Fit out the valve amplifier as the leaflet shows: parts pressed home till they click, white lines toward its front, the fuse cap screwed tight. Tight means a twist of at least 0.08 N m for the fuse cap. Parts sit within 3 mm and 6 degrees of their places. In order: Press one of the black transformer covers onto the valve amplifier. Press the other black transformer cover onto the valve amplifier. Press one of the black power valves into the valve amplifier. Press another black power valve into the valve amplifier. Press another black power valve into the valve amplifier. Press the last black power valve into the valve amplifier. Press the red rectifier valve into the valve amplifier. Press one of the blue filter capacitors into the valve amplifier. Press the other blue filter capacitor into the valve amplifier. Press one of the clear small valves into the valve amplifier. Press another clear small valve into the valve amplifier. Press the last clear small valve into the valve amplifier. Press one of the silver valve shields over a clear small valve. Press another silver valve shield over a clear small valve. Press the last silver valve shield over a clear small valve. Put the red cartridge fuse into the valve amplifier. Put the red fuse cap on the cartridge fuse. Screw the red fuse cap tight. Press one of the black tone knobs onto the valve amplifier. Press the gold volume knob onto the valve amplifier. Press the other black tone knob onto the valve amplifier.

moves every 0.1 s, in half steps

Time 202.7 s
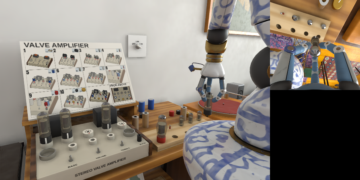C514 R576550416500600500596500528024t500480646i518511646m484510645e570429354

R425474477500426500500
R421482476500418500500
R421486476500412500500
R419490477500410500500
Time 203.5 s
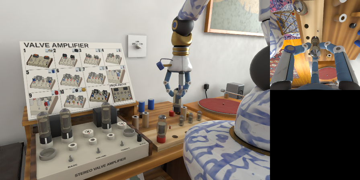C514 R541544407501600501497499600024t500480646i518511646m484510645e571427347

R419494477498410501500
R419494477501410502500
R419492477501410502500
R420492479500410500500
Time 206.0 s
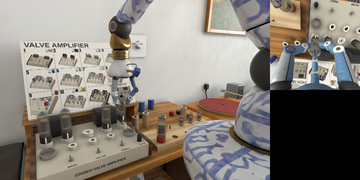C514 R489548395501600499401501489025t500480646i518511646m483509646e545436353

R503510497
R503512497
R503514497
R501518497
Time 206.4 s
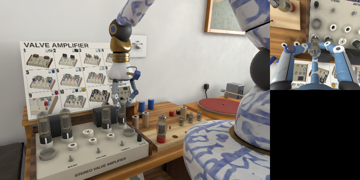C514 R489550395501600499401501489025t500480646i518511646m483509646e544437353

R501520497t500520490i476484484m522486486
R501522497t500522488i474483482m525485484
R503528497t500524486i471481479m527483481
R503530497499500498500t500524487i471483480m529484480
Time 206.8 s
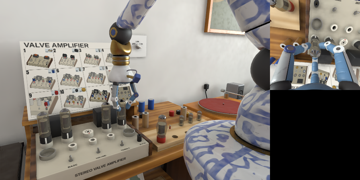C514 R489553395501600499401500489024t500480645i517511645m483509645e542438354

R503524497
hold
hold
R500506496
R502494495
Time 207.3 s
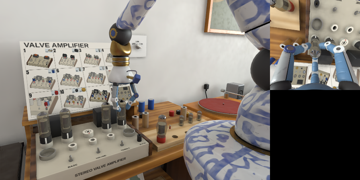C514 R489553395501600498401501489024t500480645i517511645m484510645e542438354

R502492495
Rt500522489i474484483m526485483
Rt500523488i472483481m527484481
Rt500524487i471482480m528483480
R501496497t500519491i477486486m522487486
R501500497t500507497i492495496m508495496
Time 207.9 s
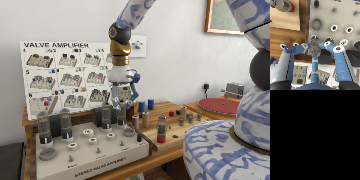C514 R489553395501600498401501489024t500480646i518511646m484509645e543437354

R501504497t500499500i500501500m500501500
Rt500499500i501501500m499501500
R503504497t500498500i501501500m499501500
Rt500498500i501501500m498501500
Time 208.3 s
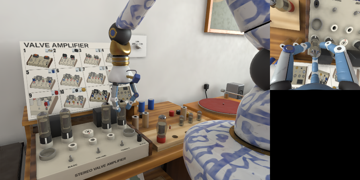C514 R489553395501600498401501489030t500477646i520512646m481511646e543438354

Rt500497500i502501500m498501500
Rt500498500m498501500
R501502497m498501500
R501494497i502500500m498501500
R501478497t500499500m498501500
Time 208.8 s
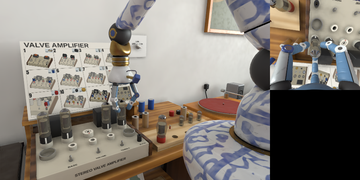C514 R489553395501600498401501489034t500475646i522513646m479512646e543437354

R503462497t500498500i502501500m497501500
R503450497t500498501m498501501
R505448496500506500500
R508454494500518500500
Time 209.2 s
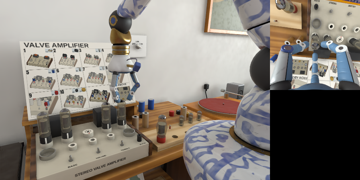C514 R490542394501600498400501491039t500473647i523514646m476514647e548434352

R515464494502536499500
R525472492502556499500
R534478488500574500500
R540486486499588498500
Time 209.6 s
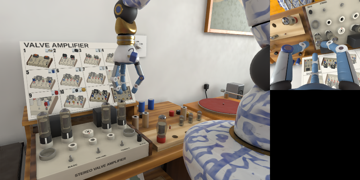C514 R493536394501600499403501523039t500473647i524514646m476514647e554431348

R541494485501594497500
R541500485502596499500
R544502486502598499500
R544504486500598500500
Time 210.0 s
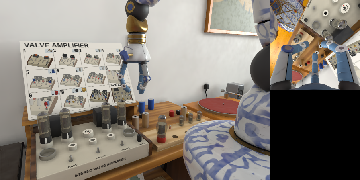C514 R503535391500600499450501587039t500473647i524514646m476514647e561429344

R541508485500598500500
R541508485500598500500
R541510485500598500500
R541512485500598500500
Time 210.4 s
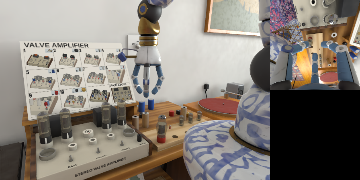C514 R512537389500600499522501597039t500473647i524514646m476514647e568427342

R540516488499598498500
R538518487499596498500
R537522485502594499500
R533526486502590499500
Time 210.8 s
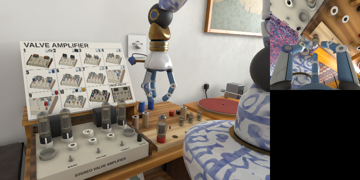C514 R520541387500600500582500557039t500473647i524514646m476514647e573427342

R530530488500578500500
R521534489500560500500e442510507
R514532492500538500500
R508526494502516499500
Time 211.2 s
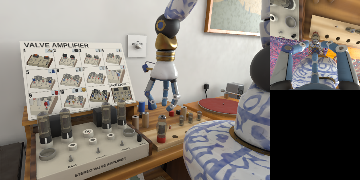C514 R525548386500600499599500517039t500473647i524514646m476514647e570427342

R507516495502506499500
R504508494
hold
hold
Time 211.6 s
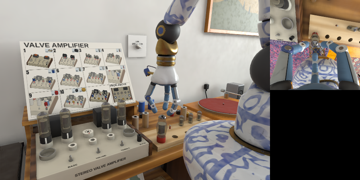C514 R525551386500600500599500512039t500473647i524514646m476514647e567427342

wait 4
R500498496
hold
hold
hold
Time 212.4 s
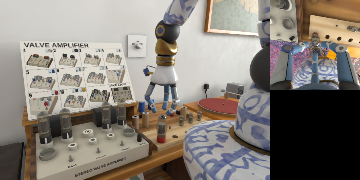C514 R525551386500600500599500512039t500473647i524514646m476514647e567427342

R502506495
R501516497
R501524497
R503526497
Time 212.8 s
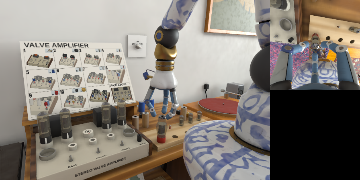C514 R525556386500600500599500512039t500473647i524514646m476514647e562428343

R503524497
R503520497t500504500i498499501m503498500
R502512495t500506500i497497501m505497500
R502504495t500506500i496497500
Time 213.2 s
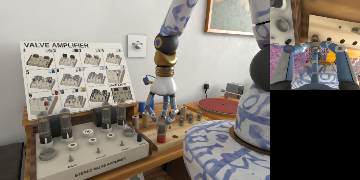C514 R525560386500600500599500512032t500477647i522513647m479512647e557430344

R502500495t500506500i495497500m505497500
Rt500506500i495497500m505497500
R501498497t500506500i495497500m505497500
Rt500501499i498499499m501499499
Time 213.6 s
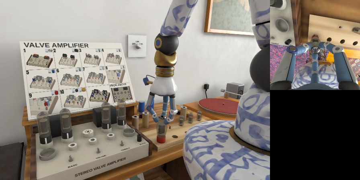C514 R525560386500600500599500512024t500482648i518511648m483510647e557430344

Rt500510495i487493493m513493493
Rt500519489i476486484m524486484
Rt500526485i469482477m531482477
R503490497
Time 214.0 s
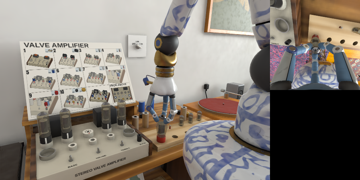C514 R525560386500600500599500512020t500483646i516510646m484509646e557430344

R503482497t500524486i471483479
R502470495
R500460494500498500500
R497448493499492498500
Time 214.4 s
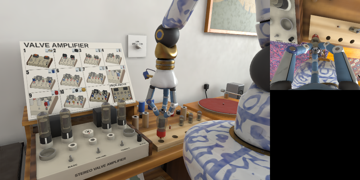C514 R525553386500600500599500513020t500484646i516510646m484509646e563428343

R491442489499482498500
R480440482502462499500
R469440476502442499500
R460446471499424498500
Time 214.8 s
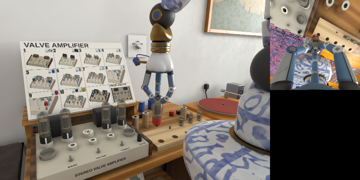C514 R519540383500600501588500547020t500484646i516510646m484509646e574426341

R454454467499412498500
R447460466500406500500
R446464468500404500500
R444466474499402498500
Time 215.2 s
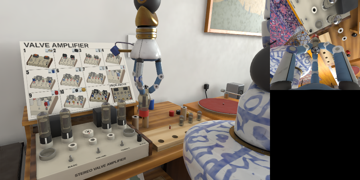C514 R507531377500600501535499594020t500484646i516510646m484509646e574426340

R441466479499402498500
R439466484500404500500
R439466488500404500500
R437468494500404500500e421518502
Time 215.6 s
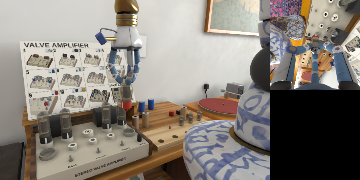C514 R493523374501600500462500593020t500484646i516510646m484509646e566427339

R437470500500402500500
R436470503500402500500
R438472506500404500500
R437476509500404500500
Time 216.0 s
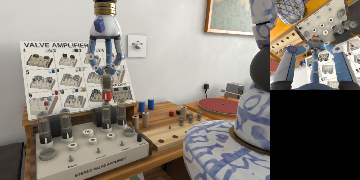C514 R478516376501600500410501543020t500484646i516510646m484509646e555430340

R435480510500408500500
R436492512501424502500
R441508509501444502500
R459530506501464502500
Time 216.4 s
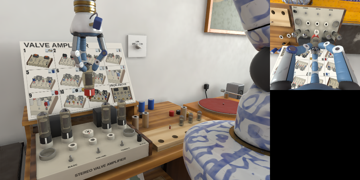C514 R464516378501600500400501492020t500484646i516510646m484509646e543436344

R477552503501480502500
R491572499
R498584496
R501580497e452534515
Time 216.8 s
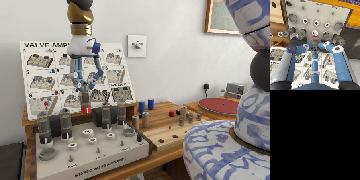C514 R462530379500600500401500486020t500484646i516510646m484509646e536440346

R503566497
R503546497
R503528497
R503516497
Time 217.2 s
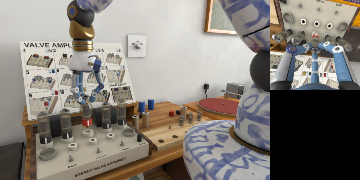C514 R462541379500600500401500487020t500484646i516510646m484509646e533442345

R503510497
R503506497
hold
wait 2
R501502497
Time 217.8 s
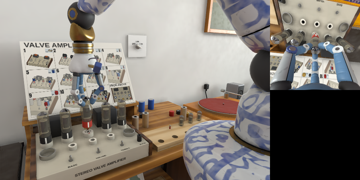C514 R462542379500600500401500487020t500484646i516510646m484509646e532442345

hold
hold
hold
R503502497502498499500
R503506497
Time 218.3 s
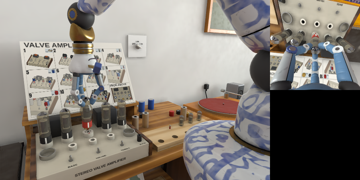C514 R462543379500600500401500486020t500484646i516510646m484509646e532442345

R503508497
R502508499
R502510499
R503512497
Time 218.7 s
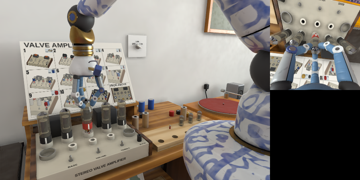C514 R462544379500600501401500486020t500484646i516510646m484509646e531443346

R503514497
R503518497
R501522497
R503524497
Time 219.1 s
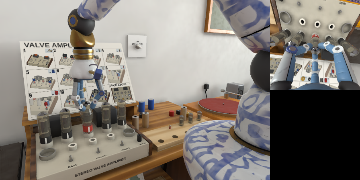C514 R462547379500600501401500486020t500484646i516510646m484509646e531444346

R503528497
R503530497
R503524497
hold
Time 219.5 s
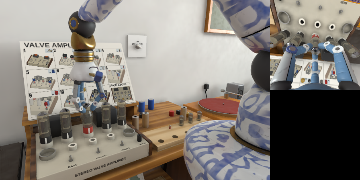C514 R462548379499600501401500486020t500484645i516510645m484510646e530444346

hold
R500508496
R500494496
R503492497
hold
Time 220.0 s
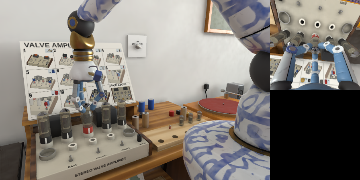C514 R462548379500600501401500486020t500484646i516509646m484509646e530444346

hold
R503500497t500518490i477487485m523486485
R503504497t500506497i492495496m509495496
Rt500499500i501500500m499500500
Rt500499500i501501500m499501500
Rt500499500i501501500m499501500
